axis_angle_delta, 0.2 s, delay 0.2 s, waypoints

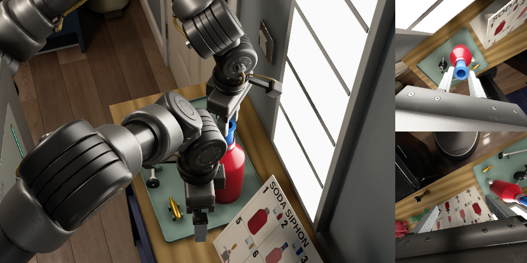R 454 -48 1066, 0 0 -100, 0 100 0, 110. L 533 163 1032, -1 -1 -100, -54 -84 1, 34. Camera 406 -647 2100, 5 60 -80, 100 -8 0

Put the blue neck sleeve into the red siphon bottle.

right position: 0.0 0.0 0.0
left position: 0.0 0.0 -4.0; rotation: 0.44 -0.90 0.04 0.6; gripper: 3.2
